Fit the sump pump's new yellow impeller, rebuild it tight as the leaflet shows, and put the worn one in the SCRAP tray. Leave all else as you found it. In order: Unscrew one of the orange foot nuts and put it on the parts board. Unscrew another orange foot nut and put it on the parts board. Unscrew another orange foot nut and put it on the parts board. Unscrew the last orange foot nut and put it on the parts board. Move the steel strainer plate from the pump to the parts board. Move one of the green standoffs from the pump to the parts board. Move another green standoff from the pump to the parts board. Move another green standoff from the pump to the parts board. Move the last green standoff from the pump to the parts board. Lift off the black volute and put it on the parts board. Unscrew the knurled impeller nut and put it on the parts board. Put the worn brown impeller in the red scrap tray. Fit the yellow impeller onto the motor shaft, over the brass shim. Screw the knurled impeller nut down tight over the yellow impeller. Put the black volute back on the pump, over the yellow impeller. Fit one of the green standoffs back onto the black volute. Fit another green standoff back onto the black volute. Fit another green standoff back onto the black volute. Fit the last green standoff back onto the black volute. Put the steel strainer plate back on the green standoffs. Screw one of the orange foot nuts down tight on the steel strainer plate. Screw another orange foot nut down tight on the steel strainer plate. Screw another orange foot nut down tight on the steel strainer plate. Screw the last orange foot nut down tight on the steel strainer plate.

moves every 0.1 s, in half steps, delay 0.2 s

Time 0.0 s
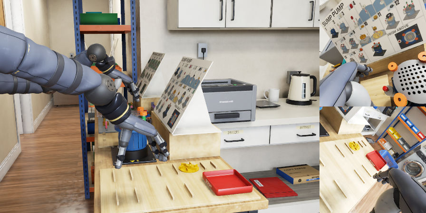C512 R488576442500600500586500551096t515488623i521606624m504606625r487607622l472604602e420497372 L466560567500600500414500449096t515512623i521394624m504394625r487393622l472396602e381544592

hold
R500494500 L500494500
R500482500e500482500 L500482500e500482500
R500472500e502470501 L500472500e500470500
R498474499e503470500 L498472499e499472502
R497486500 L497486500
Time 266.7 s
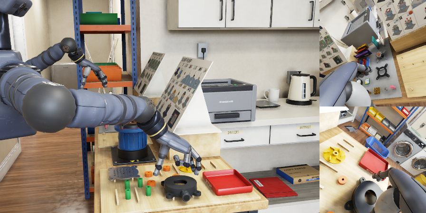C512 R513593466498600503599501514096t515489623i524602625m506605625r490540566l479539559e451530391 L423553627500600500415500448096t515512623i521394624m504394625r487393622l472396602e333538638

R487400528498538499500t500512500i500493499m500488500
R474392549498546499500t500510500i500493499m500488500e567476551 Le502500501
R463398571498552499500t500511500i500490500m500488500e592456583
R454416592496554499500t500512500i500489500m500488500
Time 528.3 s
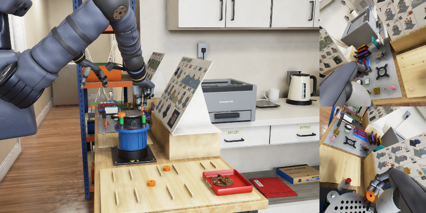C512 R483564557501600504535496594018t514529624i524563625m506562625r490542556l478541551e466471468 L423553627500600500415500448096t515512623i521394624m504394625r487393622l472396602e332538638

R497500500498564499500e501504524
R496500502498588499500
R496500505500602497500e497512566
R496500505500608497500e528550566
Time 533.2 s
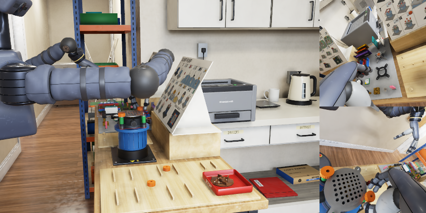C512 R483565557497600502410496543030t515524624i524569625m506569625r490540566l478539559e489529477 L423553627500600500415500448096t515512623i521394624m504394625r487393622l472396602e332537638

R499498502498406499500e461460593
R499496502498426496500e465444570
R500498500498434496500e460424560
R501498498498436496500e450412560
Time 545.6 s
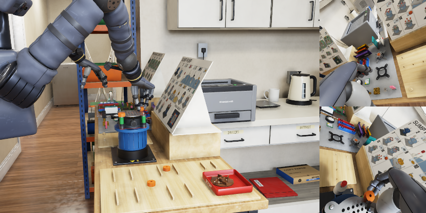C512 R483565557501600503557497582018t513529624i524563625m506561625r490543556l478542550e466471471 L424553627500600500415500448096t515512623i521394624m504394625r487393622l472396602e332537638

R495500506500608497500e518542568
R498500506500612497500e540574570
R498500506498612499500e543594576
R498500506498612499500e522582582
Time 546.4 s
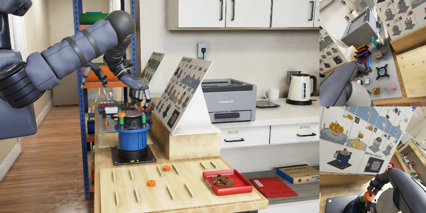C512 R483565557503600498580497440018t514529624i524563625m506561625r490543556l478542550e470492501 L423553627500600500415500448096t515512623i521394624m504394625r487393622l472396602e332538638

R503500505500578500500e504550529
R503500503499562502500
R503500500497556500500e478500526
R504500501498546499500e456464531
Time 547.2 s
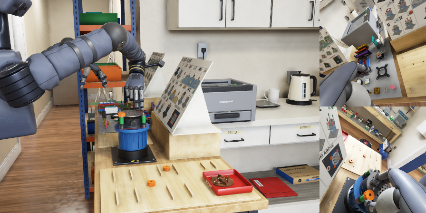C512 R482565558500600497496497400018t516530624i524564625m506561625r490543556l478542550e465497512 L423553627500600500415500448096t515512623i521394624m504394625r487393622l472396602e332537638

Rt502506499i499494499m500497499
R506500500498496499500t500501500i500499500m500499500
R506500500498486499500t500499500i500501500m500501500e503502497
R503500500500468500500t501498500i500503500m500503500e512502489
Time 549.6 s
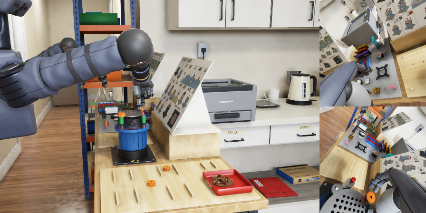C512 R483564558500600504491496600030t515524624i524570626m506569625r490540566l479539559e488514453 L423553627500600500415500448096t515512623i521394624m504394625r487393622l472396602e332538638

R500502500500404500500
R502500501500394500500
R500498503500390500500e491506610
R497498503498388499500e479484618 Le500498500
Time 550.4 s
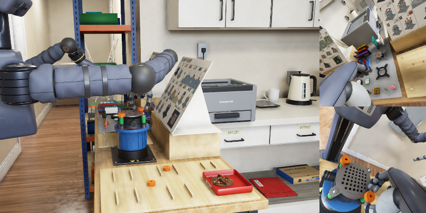C512 R483565558495600501401495486030t515524624i524570626m507570625r490540566l479539559e485526492 L423553627500600500415500448096t515512623i521394624m504394625r487393622l472396602e332537638

R500498500498436496500e457418558
R503498500500434497500e447416560
R502498501498430499500e440430559
R502496501498428499500e446448548
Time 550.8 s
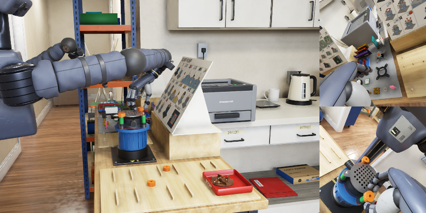C512 R483565558496600498417496444030t515524624i524570626m507570625r490540566l479539559e475510505 L423553627500600500415500448096t515512623i521394624m504394625r487393622l472396602e333538638

R501498498500444500500e467466527
R501500498500474500500
hold
hold
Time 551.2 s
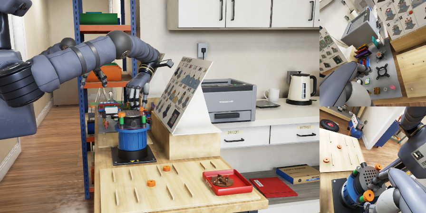C512 R483564558498600496450496414030t515524624i524570626m507570625r490540566l479539559e468503512 L423553627500600500415500448096t515512623i521394624m504394625r487393622l472396602e332538638

hold
hold
hold
R498500499
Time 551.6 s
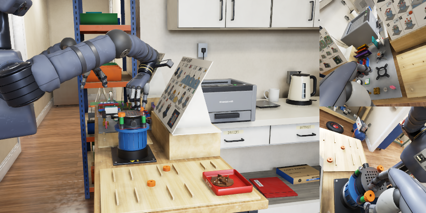C512 R483565558498600496450496413030t515524624i524570626m507570625r490540566l479539559e468503512 L423553627500600500415500448096t515512623i521394624m504394625r487393622l472396602e332538638

hold
hold
Rt500504500i500494499m500496500
R500498500500502500500t500505500i500493499
R501498498500504500500i500494500m500496500
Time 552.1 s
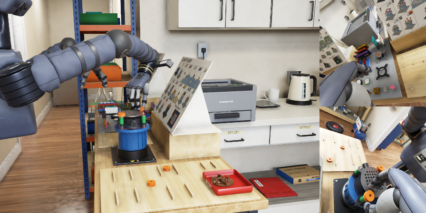C512 R483565558498600496450496413030t515524624i524569626m507570625r490540566l479539559e468503512 L423553627500600500415500448096t515512623i521394624m504394625r487393622l472396602e332538638

R501500498500508500500t500504500i499500500m500496500
R500500500500524500500t500499500m500496500
R500500500500546500500i500501500m500496501e524522481
R501502498501576498500m500495500e549536455
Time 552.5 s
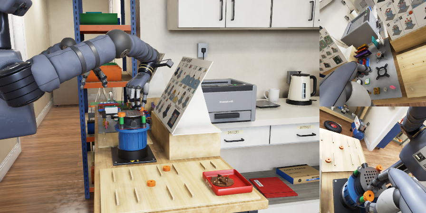C512 R483564558498600496445496416022t514528625i524565626m507564625r490540566l479539559e468503511 L423553627500600500415500448096t515512623i521394624m504394625r487393622l472396602e332538638

R503502497501598498500m500495500e564540428
R504500495502608501500t501503499i500498499m499498499e565532405
R503500497502610501500t501508498i499496499m499496498r500500499l500500499e558522392
R501500498502610501500t501513497i499494499m499494497r500500497l500500497e551526381
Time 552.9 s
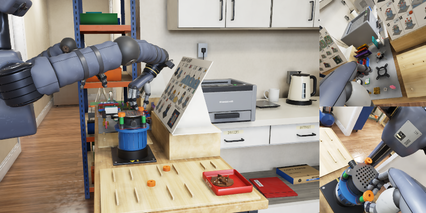C512 R483565558497600498407497463022t514526624i524566626m507561626r490540566l479539559e480511497 L423553627500600500415500448096t515512623i521394624m504394625r487393622l472396602e332538638

R501498498502610501500t501513497i499495499m500493497
R498498499503610500500m500493497r500500497l501500497
R498498499503610500500r500500497e509470390
R498498499503606500500l500500498
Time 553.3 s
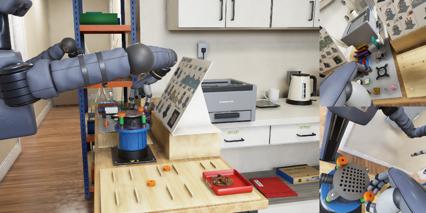C512 R483565558497600501410497544018t514529624i524563625m506561626r491540563l479539557e488513472 L423553627500600500415500448096t515512623i521394624m504394625r487393622l472396602e332538638

R497498500503600500500r499500497l500500498e483434430
R496498499503590500500
R496498499503578500500t502512497r500501497l500501498e459402489
R496498502501572498500
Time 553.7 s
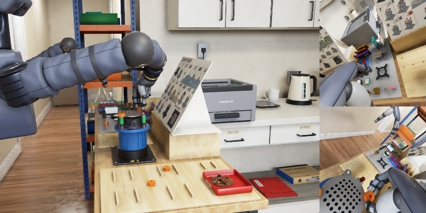C512 R483565558499600503467497594019t514529624i524563625m506561626r490540559l479540554e485500457 L423553627500600500415500448096t515512623i521394624m504394625r487393622l472396602e332538638

R496498502500560500500
R496498502500546500500t503512497r499501499l500501499
R497498500500540497500e428418554
R496498499500538497500e447446541
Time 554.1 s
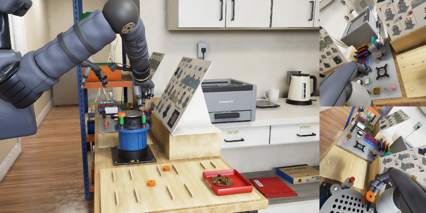C512 R483565558500600504517496599019t512528624i523562625m506561626r490541557l479541552e472477464 L423553627500600500415500448096t515512623i521394624m504394625r487393622l472396602e333538638

R496498499498538499500t505512497r500501499l500501499e465470528
R497498500500542500500e483486520
R497498500500560500500e504506514
R497498500500578497500e520524520
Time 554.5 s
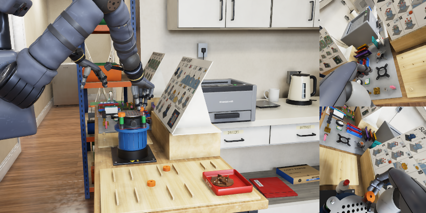C512 R483565558501600503545496589019t513529624i523562625m506562626r490542556l478542551e464470470 L423553627500600500415500448096t515512623i521394624m504394625r487393622l472396602e333538638

R496498502500590497500e527536536
R497498503498600499500e526546559
R497498503498608499500e522552576
R497498503498610499500e524568583
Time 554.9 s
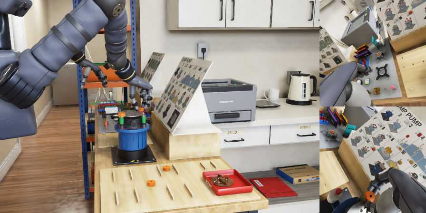C512 R483565557503600503588496548019t513529624i523563625m506562626r490542556l478542551e470477477 L423553627500600500415500448096t515512623i521394624m504394625r487393622l472396602e333538638

R497498503498610499500e513568584
R497498503498610499500t507512498m499491496r500501500
R497498503498610499500e471528583
R499498504498610499500t510511498i499496499
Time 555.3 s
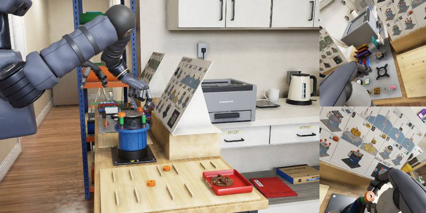C512 R483565557504600500594496467018t510529624i523563625m506562626r490542556l478542551e472490495 L423553627500600500415500448096t515512623i521394624m504394625r487393622l472396602e333538638

R497498503497586500500e480526551
R497498500499540502500
hold
Rt502510497m500488495
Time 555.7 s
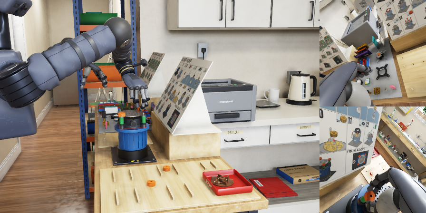C512 R483565558502600497552496415019t516530624i524563625m506564626r490543556l478542551e469494505 L423553627500600500415500448096t515512623i521394624m504394625r487393622l472396602e332538638

hold
Rt500505499i499497499m500495498
R499500502500498500500t499500500i500499500m499500500
R499498502500484500500t500499500i500501500m499502500
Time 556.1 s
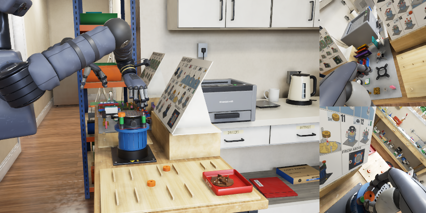C512 R483565558502600497551496414019t517529624i523563625m506563626r490543556l478542551e469494505 L423553627500600500415500448096t515512623i521394624m504394625r487393622l472396602e332538638

R497498500500464500500t500497500i500503500m500503500
R498500499500440500500t500496500i500503500m500504500
R500500500500416500500t499496500i500504500m500506500r500499502l500499501e512470452
R501500498498402499500m500504499r500497503l501498505
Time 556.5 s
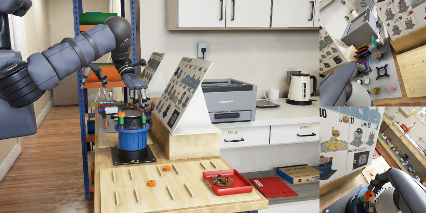C512 R483565558503600498572496431025t517526625i524567626m506567626r490543556l478542551e470492501 L423553627500600500415500448096t515512623i521394624m504394625r487393622l472396602e332538638

R500498497498398499500t499499500m501501499r500498506l500499503
R498498499500396500500r500499504l501498505e531486411
R500500497502396501500t499500500l501499504
R500500497502398501500r500500502l501499504e534510398
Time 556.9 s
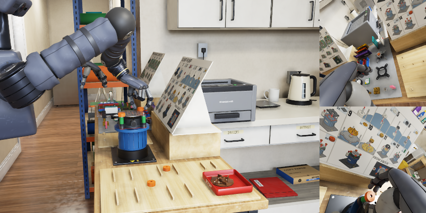C512 R483564558504600500600496501031t516524625i524570626m506570625r490540561l478540555e475487485 L423553627500600500415500448096t515512623i521394624m504394625r487393622l472396602e332538638

R501500498500398500500r500500502l500500502
R501500498500402500500r500500502e526528407
R501502498502414501500r500500502l500500501e515522426
R503502500502424501500r500500502e508516444
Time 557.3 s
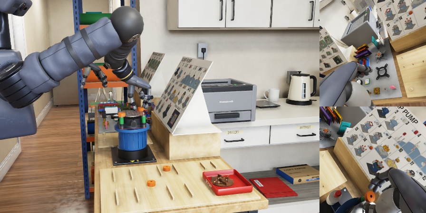C512 R482564558504600502571496571031t515524625i524570626m507570625r490540564l479539559e481491464 L423553627500600500415500448096t515512623i521394624m504394625r487393622l472396602e332538638

R504500501502450501500
R504498501502482501500
hold
hold
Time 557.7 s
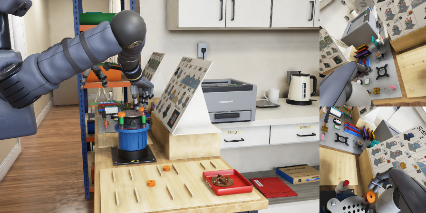C512 R483564558502600504539496592031t515524625i524570626m507570625r490540566l479539560e482494457 L423553627500600500415500448096t515512623i521394624m504394625r487393622l472396602e332538638

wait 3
R501500498
hold
hold
R501502498t500503500i500497500m500497500
R500502500500502500500t500505500i500494500m500495500
R498500499500504500500t499505500i500494500m500495500
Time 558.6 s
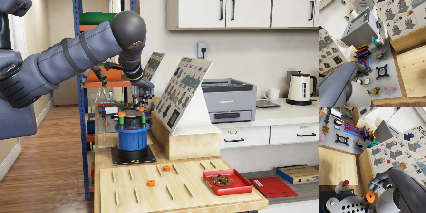C512 R483565558502600504540496592029t516525625i524569626m507569625r490540566l479539560e482494456 L423553627500600500415500448096t515512623i521394624m504394625r487393622l472396602e332538638

R498500499500508500500t499500500i500494500m500495500
R500500500500524500500t500499500i500494500m500495500
R500500500500544500500t501504499i500498499m500499499e490478531
R497500500500564500500t501510498i499497498m500497498r500500498l500500498
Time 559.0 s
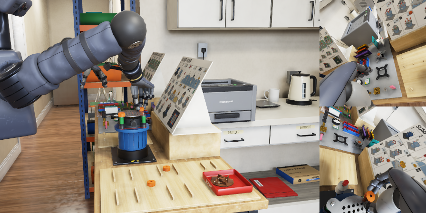C512 R483565557502600504549496587022t515526625i524563626m507564626r490540566l479539560e482493458 L423553627500600500415500448096t515512623i521394624m504394625r487393622l472396602e332538638

R498500499500578500500t501513497i499495498m499495498r500500497l501500497
R500500500500584500500m499494498r500500497e475472579
R502500501498586499500t504511497i498494498r500500497l501501497
R502498501498586499500t506511497r500500497
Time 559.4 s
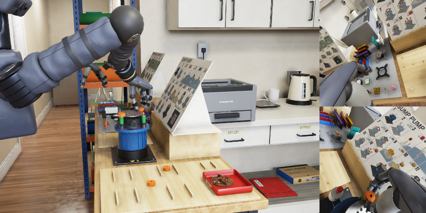C512 R483565557503600503583496556019t512530624i524562625m506564625r490540563l479539557e478487471 L423553627500600500415500448096t515512623i521394624m504394625r487393622l472396602e332538638

R500498503500580500500t507511497m500496498r500500497l500500498e472492579
R499500502500550500500r500500497l500500498
hold
R500500497t508511498m500494498r500501498l500501498
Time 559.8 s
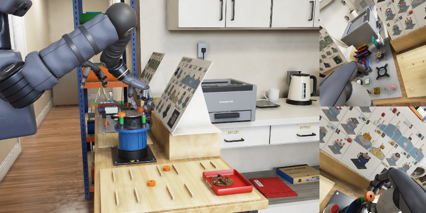C512 R483565558504600500600496500019t511529624i524562625m506564625r490540560l479540555e473485486 L423553627500600500415500448096t515512623i521394624m504394625r487393622l472396602e332538638

hold
Rt505508498i499496499m500495498
Rt501503499i500498499m500499499
R500498500t499500500i500500499m500502500r500499501l500499501
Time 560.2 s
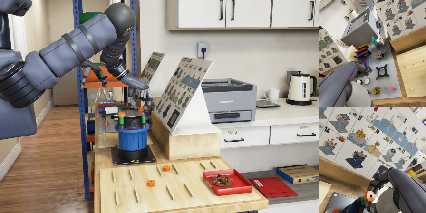C512 R483565557504600500600496497019t513529624i524563625m506563625r490541558l479541552e473485486 L423553627500600500415500448096t515512623i521394624m504394625r487393622l472396602e332538638

R500484500t499498500i500502500m500503500
R501470498t500497500i500503500m500504500
R505468491500494500500t500496499i500504500m500505500
R511474478500482500500t502491500i500511500m500510500r500500502l500500502
R527480447500468500500l501498503
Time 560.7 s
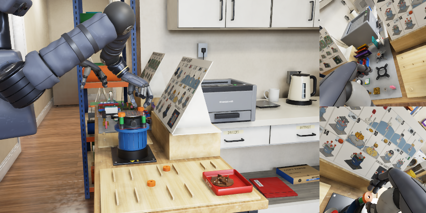C512 R483561557504600500600496497025t511526624i524566625m506567625r491540558l478540553e473483483 L423553627500600500415500448096t515512623i521394624m504394625r487393622l472396602e332538638

R541486417500454500500t503494500r500501504e524502360
R552492395500440500500t502498500r500500504l501499502e521524321
R554500386499430502500r499501503l500500502e512552300
R551512394500430500500r499500502e497574314
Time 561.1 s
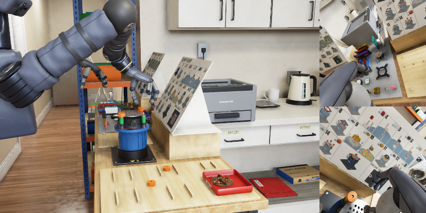C512 R490557544504600501596495526043t514518624i524576625m506576625r491540562l479538556e477485455 L423553627500600500415500448096t515512623i521394624m504394625r487393622l472396602e332538638

R546520405500434500500r500500502e483582344
R541532417500436500500r500500502l500501501e474582376
R535548430500438500500e477582407
R532558438500440500500l500501501e483590433
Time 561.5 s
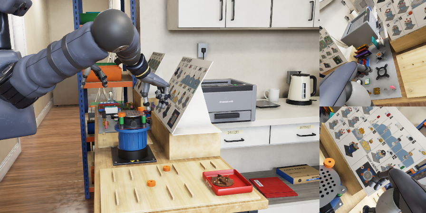C512 R500560521503600503571496570044t515518624i524576625m506576625r490540565l479538558e474502420 L423553627500600500415500448096t515512623i521394624m504394625r487393622l472396602e332538638

R527574450498440499500e491582458
R522592461498438499500e500570482
R515602473500438500500e508558499
R506610487501438498500
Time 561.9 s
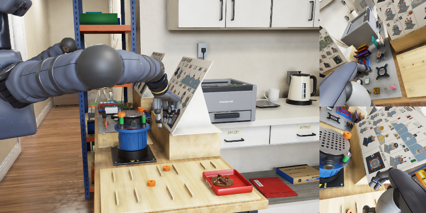C512 R506574509501600504532496595044t515518624i524576625m506576625r490540566l478539559e472519410 L423553627500600500415500448096t515512623i521394624m504394625r487393622l472396602e332538638

R503606497501442498500
R500584500501458498500
R500554500500476500500
R500524500498490499500
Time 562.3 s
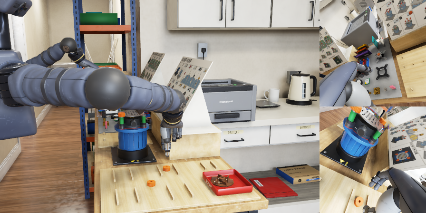C512 R508597506499600504489496599044t515518624i524576625m506576625r490540566l478539559e476528416 L423553627500600500415500448096t515512623i521394624m504394625r487393622l472396602e333538638

hold
hold
hold
hold
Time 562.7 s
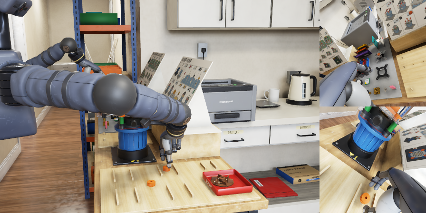C512 R508602506499600504482496598044t515518624i524576625m506576625r490540566l478539559e477529417 L423553627500600500415500448096t515512623i521394624m504394625r487393622l472396602e333538638

R497512497t500502500i500498500m500498500
R497524497t500505500i500496500m500496500
R497524497m500496500
R500516500i500496500m500496500
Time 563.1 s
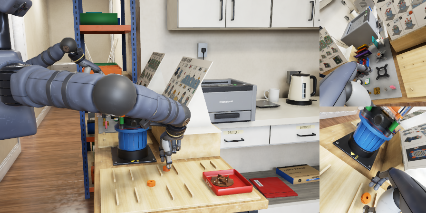C512 R507606506499600504482496598038t515521624i524573625m506574625r490540566l478539559e477530417 L423553627500600500415500448096t515512623i521394624m504394625r487393622l472396602e333538638

Rt500503500i500496500m500496500
Ri500496500m500496500
Rt500503500i500496500m500496500
Rt500503500i500496500m500496500
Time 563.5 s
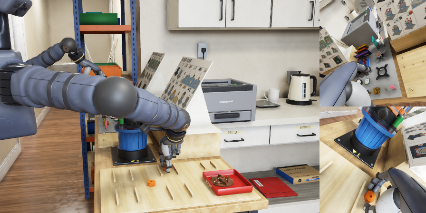C512 R507607506499600504482496598030t515524624i524569625m506569625r490540566l478539559e478531418 L423553627500600500415500448096t515512623i521394624m504394625r487393622l472396602e333538638

Rt500503500i500496500m500496500
Rt500503500i500496500m500496500
Rt500504500i500496500m500496500
Ri500496500m500496500
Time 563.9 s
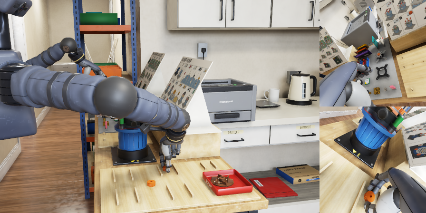C512 R507607506499600504482496598022t515527624i524564625m506564625r490540566l478539559e478531418 L423553627500600500415500448096t515512623i521394624m504394625r487393622l472396602e333538638

Rt500501500i499500500m501500500
R498500499t500505499i499499499m500499499r500500499
Rt501510497i499497498m500497498r500500497l501500498
Rt501512497i499495499m499495498
Rr500500497l501501497
